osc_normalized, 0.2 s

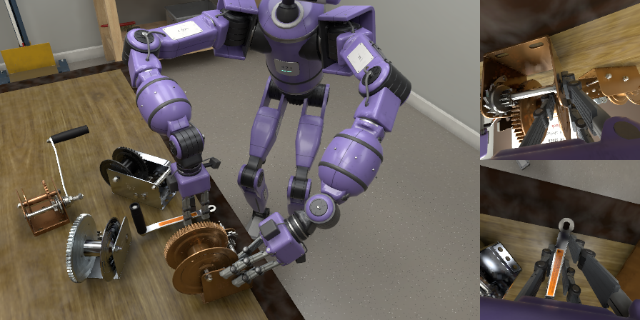R 674 -110 33, 0 1 -100, 71 70 0, 21. L 861 74 89, 50 -68 -53, 80 60 -1, 19. Camera 1415 275 907, -73 -25 -64, -32 95 1

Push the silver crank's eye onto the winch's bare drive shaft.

[-0.005, 0.000, 0.067, 0.000, 0.000, 0.000, 1.00, 0.000, 0.000, 0.000, 0.000, 0.000, 0.000, 1.00]
